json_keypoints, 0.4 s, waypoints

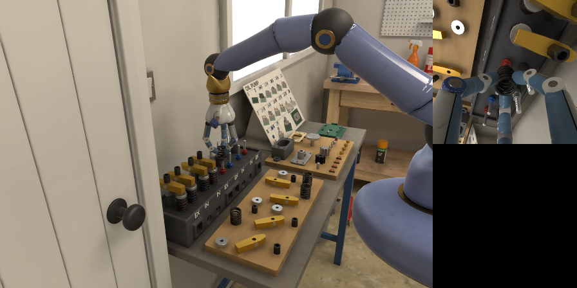R 628 23 169, -3 -1 -100, 99 -16 -2, 24, tips 0 -18 145, 17 10 145, -19 11 146. Base. Camera 141 823 594, 49 -77 -40, -85 -52 -3
{"arm": {"points": [631.2, 23.8, 289.1, 606.5, 26.0, 169.6, 650.0, 19.0, 168.6], "thumb": [0.0, -18.3, 145.4], "index": [17.1, 10.2, 145.5], "middle": [-18.8, 11.2, 145.6]}, "base": [0.0, 0.0, 0.000]}

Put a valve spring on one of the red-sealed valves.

{"arm": {"points": [631.1, 24.4, 252.7, 613.7, 25.1, 133.1, 642.5, 20.3, 132.4], "thumb": [0.0, -3.5, 138.3], "index": [-1.0, 1.1, 135.5], "middle": [2.0, -1.0, 133.6]}, "base": [0.4, -0.2, 0.000]}
